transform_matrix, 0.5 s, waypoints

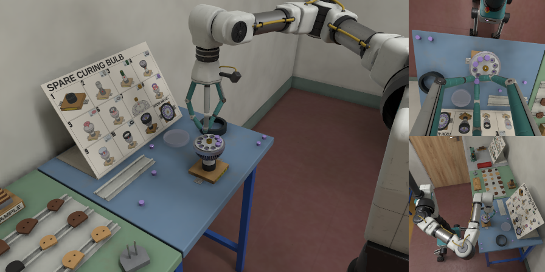R 525 -120 135, 0 5 -100, 40 91 4, 12, tips 0 -12 199, 10 6 199, -12 7 199. Base. Camera 100 528 644, 45 -69 -57, -83 -55 0
matrix: -0.916 0.402 -0.001 0.525 0.402 0.914 0.050 -0.120 0.021 0.045 -0.999 0.135; gripper: 0.012; thumb: 0.000 -0.012 0.199; index: 0.010 0.006 0.199; middle: -0.012 0.007 0.199
base: 0.000 0.000 0.000

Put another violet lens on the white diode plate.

matrix: -0.915 0.403 -0.014 0.504 0.401 0.914 0.054 -0.129 0.034 0.044 -0.998 0.131; gripper: 0.000; thumb: 0.000 -0.010 0.198; index: 0.007 0.004 0.198; middle: -0.008 0.005 0.198
